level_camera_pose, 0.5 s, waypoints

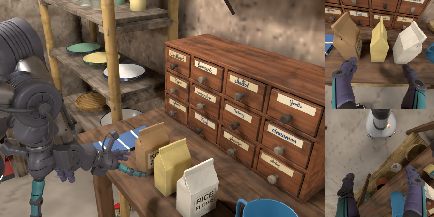R -171 338 342, 0 100 0, 17 0 99, 83, tips 0 -50 96, 8 49 97, -8 49 97. L -69 447 559, 72 53 44, 54 -4 -84, 76, tips 0 44 96, 8 -43 97, -8 -43 97. Camera 1349, 0 47 88, 100 0 0
R457585336500600500517500599083t500500500i500500500m500500500 L483612390572553544554496416076t500500500i500500500m500500500

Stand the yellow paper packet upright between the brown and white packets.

done
